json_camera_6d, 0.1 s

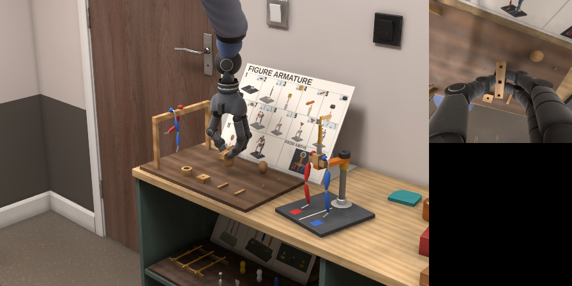R 42 18 2034, 2 93 36, 86 17 -48, 13, tips 0 -19 176, 15 16 178, -15 16 178. Base. Camera 825, -1 -94 -35
{"arm": {"position": [0.042, 0.018, 2.034], "rotation": [0.512, -0.315, 0.799, 0.859, 0.170, -0.483], "gripper": 0.013, "thumb": [0.000, -0.019, 0.176], "index": [0.015, 0.016, 0.178], "middle": [-0.015, 0.016, 0.178]}, "base": [0.000, 0.000, 0.000]}

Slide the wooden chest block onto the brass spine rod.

{"arm": {"position": [0.066, -0.003, 2.000], "rotation": [0.698, -0.265, 0.665, 0.716, 0.238, -0.657], "gripper": 0.000, "thumb": [0.000, -0.005, 0.170], "index": [0.015, 0.003, 0.173], "middle": [-0.015, 0.003, 0.173]}, "base": [0.000, 0.000, -0.001]}
